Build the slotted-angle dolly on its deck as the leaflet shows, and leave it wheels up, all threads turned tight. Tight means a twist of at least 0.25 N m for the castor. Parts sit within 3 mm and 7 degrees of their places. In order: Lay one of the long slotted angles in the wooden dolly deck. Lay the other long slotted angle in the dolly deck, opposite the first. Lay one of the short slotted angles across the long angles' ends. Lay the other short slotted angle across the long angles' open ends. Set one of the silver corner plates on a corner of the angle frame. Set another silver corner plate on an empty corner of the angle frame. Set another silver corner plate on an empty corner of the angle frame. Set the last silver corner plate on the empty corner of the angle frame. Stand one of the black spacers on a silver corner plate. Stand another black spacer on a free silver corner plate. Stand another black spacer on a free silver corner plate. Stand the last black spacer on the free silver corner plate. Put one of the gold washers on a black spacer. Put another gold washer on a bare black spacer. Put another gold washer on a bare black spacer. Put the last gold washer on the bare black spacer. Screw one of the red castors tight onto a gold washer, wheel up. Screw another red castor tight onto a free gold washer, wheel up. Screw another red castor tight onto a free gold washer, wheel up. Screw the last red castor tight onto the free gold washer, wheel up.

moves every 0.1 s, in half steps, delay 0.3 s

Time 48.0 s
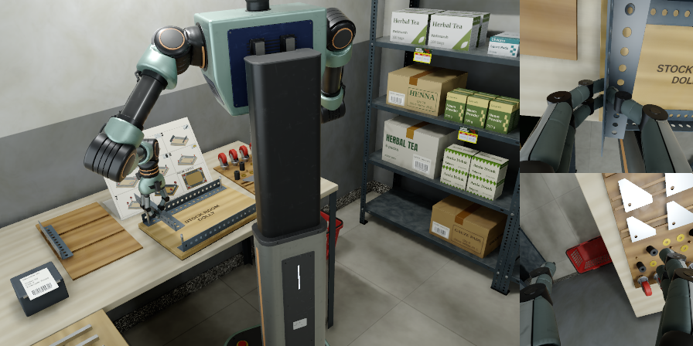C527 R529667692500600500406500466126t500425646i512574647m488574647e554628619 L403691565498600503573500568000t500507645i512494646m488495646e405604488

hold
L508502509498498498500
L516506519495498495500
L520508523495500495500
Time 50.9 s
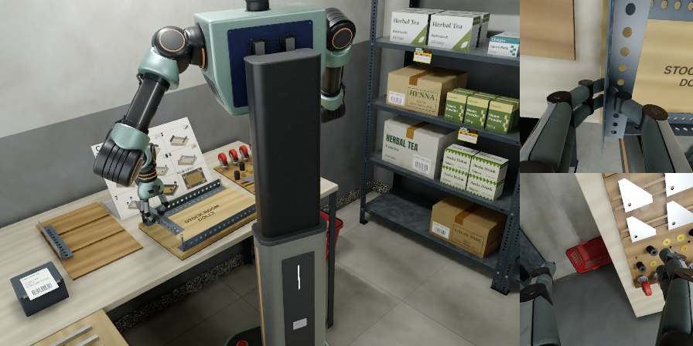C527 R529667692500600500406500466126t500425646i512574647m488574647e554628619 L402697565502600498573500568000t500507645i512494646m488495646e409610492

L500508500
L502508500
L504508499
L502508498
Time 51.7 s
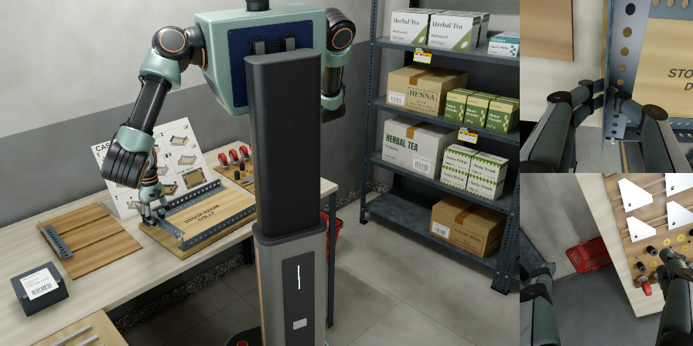C527 R529667692500600500406500466126t500425646i512574647m488574647e554628619 L402701565502600498573500569000t500507645i512494646m488495646e412613493

L502506500
hold
L502500498
hold
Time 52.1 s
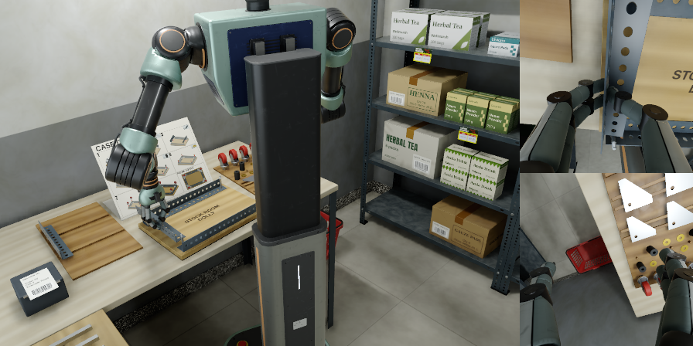C527 R529667692500600500406500466126t500425646i512574647m488574647e554628619 L402703565502600498573500568000t500507645i512494646m488495646e414614493

hold
hold
L502514500
L502528500
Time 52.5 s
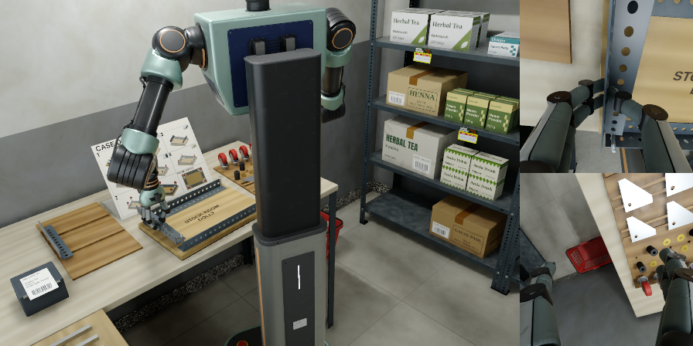C527 R529667692500600500406500466126t500425646i512574647m488574647e554628619 L402704565502600498573500569000t500507645i512495646m488495646e415615493

L502532500
L502528500
L502526500500500498500i500517493m500517491
hold
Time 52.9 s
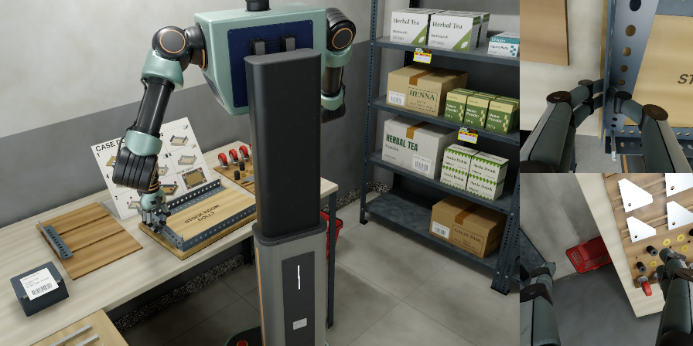C527 R530667692500600500406500466126t500425646i512574647m488574647e554628619 L402707565501600498573500569000t500506644i512494645m488495646e417617495

L502520498
hold
L502518498
L503514495
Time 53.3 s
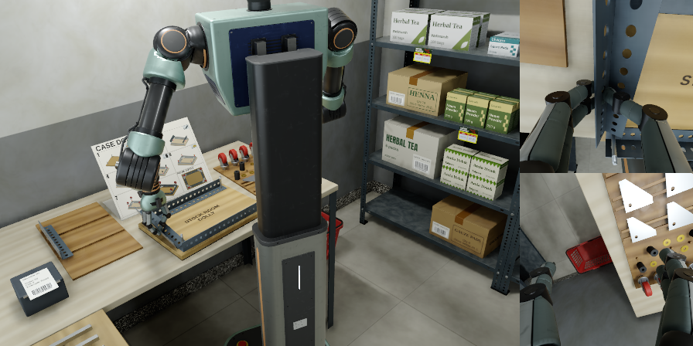C527 R530667692500600500406500466126t500425646i512574647m488574647e554627619 L402709565501600498573500568000t500503642i512492647m488491646e418618496

L503510495
L503502495
L503490495
L503482495
L503474495
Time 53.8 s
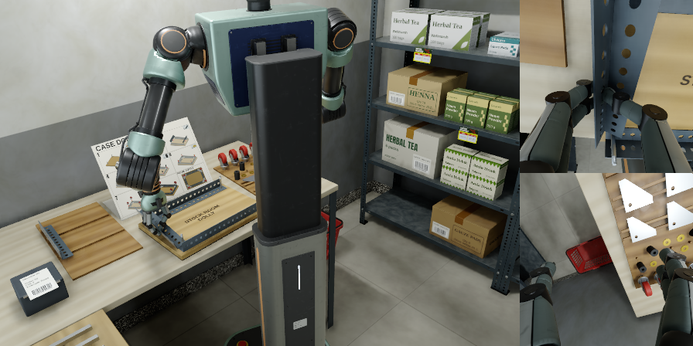C527 R530667692500600500406500466126t500425646i512574647m488574647e554628619 L403709565501600498573500568000t500503641i512492647m488490647e418618496

L503470495
L502470498
L502472498
L502472498i500520489m500518491
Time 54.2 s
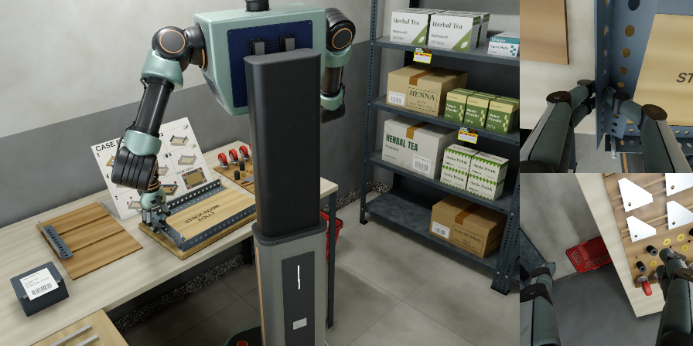C527 R529667692500600500406500466126t500425646i512574647m488574647e554628619 L403706565502600498573500568000t500503643i512492648m488491647e416616494

L502472498
L502472498
L502472498
L504472497
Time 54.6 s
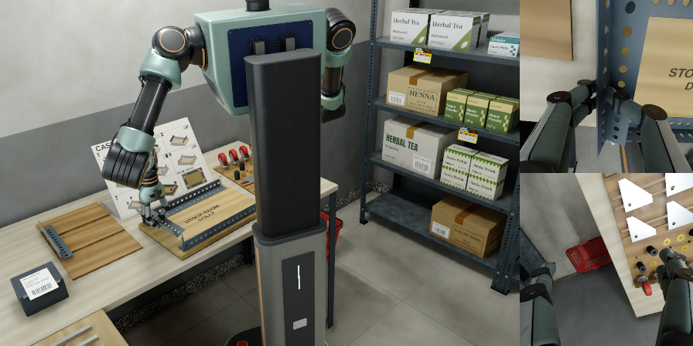C527 R529667692500600500406500466126t500425646i512574647m488574647e554628619 L403700565502600498573500568000t500504643i512492648m488492647e411612492

L505482495t500481488i500518490m500516492
hold
hold
hold
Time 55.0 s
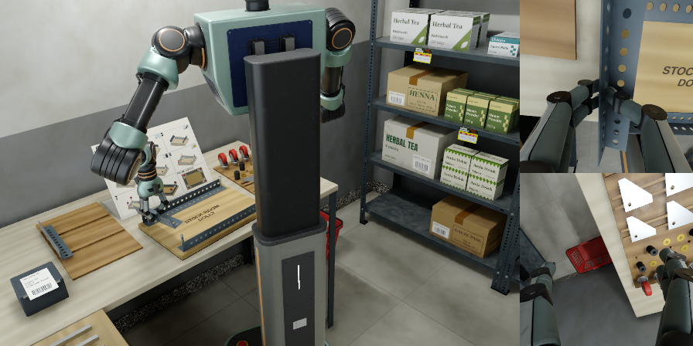C527 R529667692500600500406500466126t500425646i512574647m488574647e554628619 L402695565502600498573500568000t500505644i512493647m488493646e407609491

L504492499
L502488502
L500486502
L500484502
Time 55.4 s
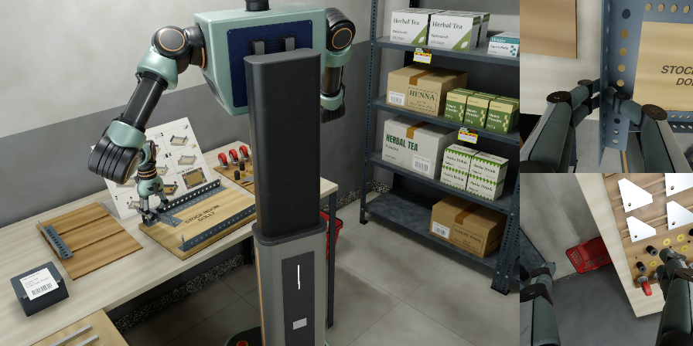C527 R529667692500600500406500466126t500425646i512574647m488574647e554628619 L403695565502600498573500569000t500505643i512493647m488493646e406608491

L502488500t500480488i500517492m500516493
hold
hold
hold
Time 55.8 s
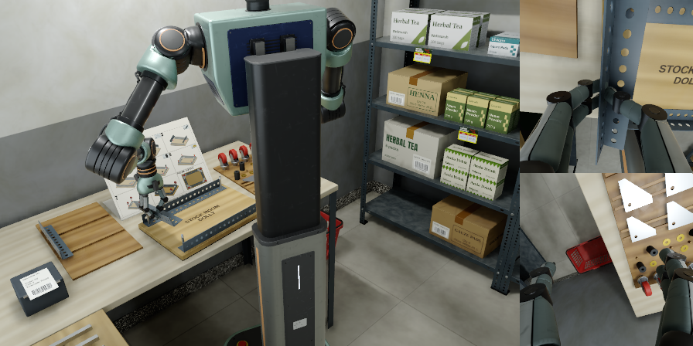C527 R529667692500600500406500466126t500425646i512574647m488574647e554628619 L403692565502600498573500569000t500504643i512493647m488492647e404607491

L521492514506500511500
L540486529512498522500
L540490527512498522500
L527504513507498515500
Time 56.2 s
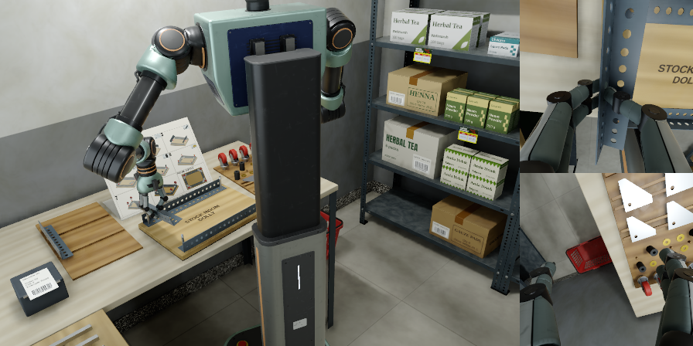C527 R529667692500600500406500466126t500425646i512574647m488574647e554628619 L403692565502600498573500569000t500504643i512493647m488492647e404607491

L511512504
L503510504503500504500
Lt500480487
L502502498
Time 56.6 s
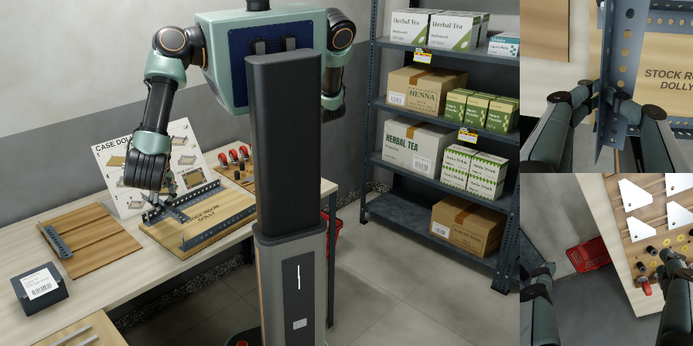C527 R530667692500600500406500466126t500425646i512574647m488574647e554628619 L409692570489599504572505570000t500504643i512493647m488492647e428617491

hold
hold
hold
hold
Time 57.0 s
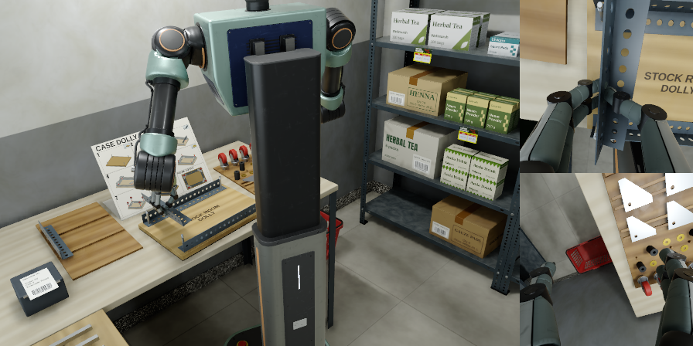C527 R529667692500600500406500466126t500425646i512574647m488574647e554627619 L409693571488599505572505570000t500504643i512493647m488492647e430617491

hold
hold
hold
L500498498
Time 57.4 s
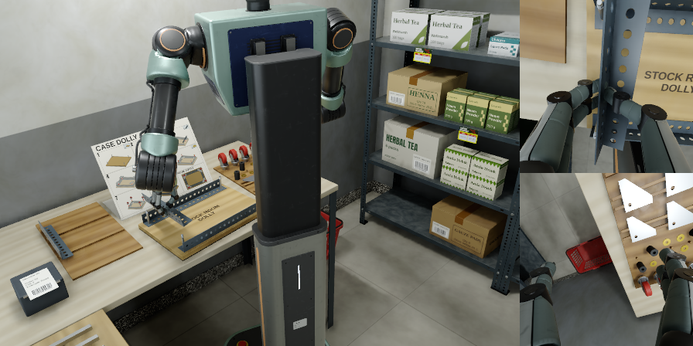C527 R530667692500600500406500466126t500425646i512574647m488574647e554628619 L409693571488599505572505570000t500504643i512493647m488492647e430617491

hold
L500498498500500500500
hold
Lt500479486i500516492m500516493
L501498494
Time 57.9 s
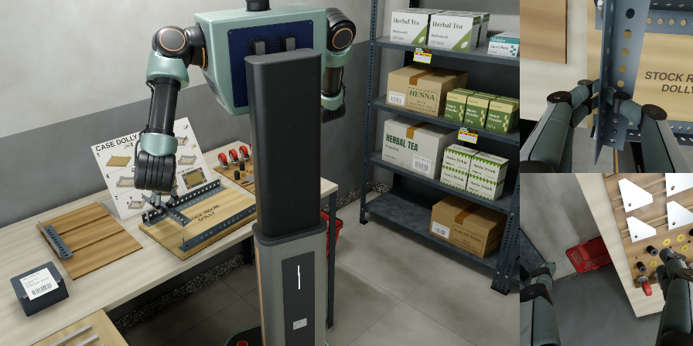C527 R530667692500600500406500466126t500425646i512574647m488574647e554628619 L409693570488599505572505570000t500504643i512493647m488492647e430617491

L499502482498500502500
L496506468495498505500
L493508463495498505500
L493508463495498505500
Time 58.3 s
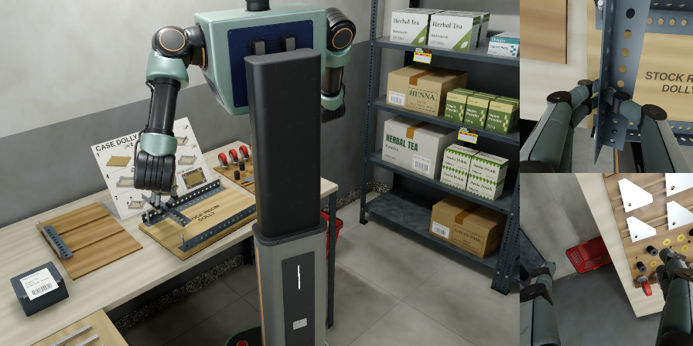C527 R529667692500600500406500466126t500425646i512574647m488574647e554628619 L409693570488599505572505570000t500504643i512493647m488492647e429617491

L495504470
L498504478496498503500
L500506490
L501508496
